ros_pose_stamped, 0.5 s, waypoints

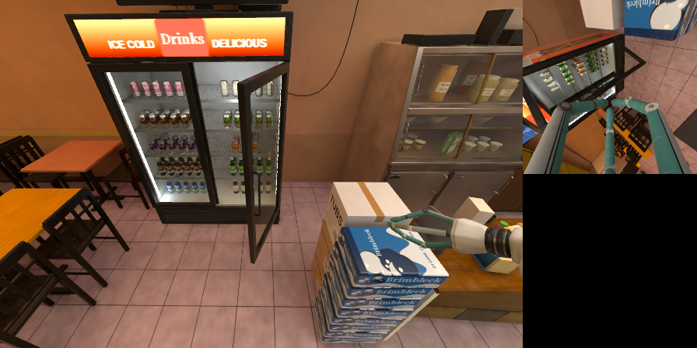R 522 -427 487, 68 48 -54, -73 53 -44, 9, tips 0 -11 200, 9 6 200, -9 5 199. Base. Head 0 36. Camera 108 -16 987, 81 1 -59, 0 -100 -1
pose: {position: {x: 0.5220, y: -0.4271, z: 0.4869}, orientation: {x: -0.486, y: 0.732, z: 0.015, w: 0.477}}
gripper: {position: 0.0087}
thumb: {thumb_x: 0.0000, thumb_y: -0.0108, thumb_z: 0.1999}
index: {index_x: 0.0091, index_y: 0.0056, index_z: 0.1997}
middle: {middle_x: -0.0093, middle_y: 0.0055, middle_z: 0.1995}
base: {forward: 0.0000, left: 0.0000, turn_left: 0.000}
head: {pan: 0.000, tilt: 0.630}

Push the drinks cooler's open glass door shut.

pose: {position: {x: 0.5228, y: -0.4251, z: 0.4872}, orientation: {x: -0.486, y: 0.732, z: 0.014, w: 0.476}}
gripper: {position: 0.0090}
thumb: {thumb_x: 0.0000, thumb_y: -0.0107, thumb_z: 0.1999}
index: {index_x: 0.0097, index_y: 0.0053, index_z: 0.2001}
middle: {middle_x: -0.0098, middle_y: 0.0054, middle_z: 0.1999}
base: {forward: 0.0738, left: 0.0332, turn_left: 0.000}
